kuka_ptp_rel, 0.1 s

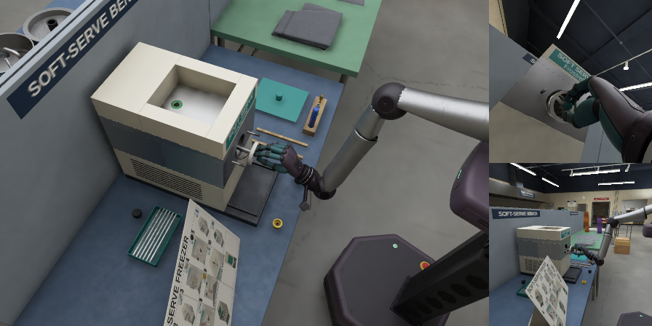R joints -3 108 27 66 -32 -102 -22, 638 244 243, 94 30 -18, 17 5 98, 18, tips 15 29 124, 24 63 126, 6 63 126, -10 40 66, -21 39 59. Torso joints 900. Base. Camera 296 805 1188, 32 -45 -83, -77 -63 4

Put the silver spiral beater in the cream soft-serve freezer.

GRIP(9.7)
SET_thumb({thumb_x 0.8, thumb_y 0.9, thumb_z -0.1})
SET_index({index_x 0.0, index_y -1.6, index_z 0.1})
SET_middle({middle_x 0.0, middle_y -1.9, middle_z -0.1})
